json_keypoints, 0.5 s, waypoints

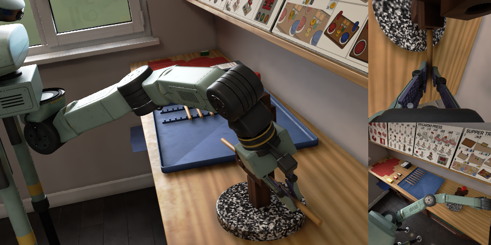R 683 -550 121, 38 3 -92, 92 7 38, 10. Base. Camera 384 -1121 564, 19 90 -39, 96 -26 -13
{"arm": {"points": [637.0, -553.5, 232.3, 668.6, -551.3, 115.6, 696.5, -549.1, 127.1]}, "base": [0.0, 0.0, 0.000]}

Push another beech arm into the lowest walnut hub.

{"arm": {"points": [636.2, -539.6, 231.6, 672.3, -537.2, 116.7, 691.0, -535.7, 124.4]}, "base": [0.0, 0.1, 0.000]}
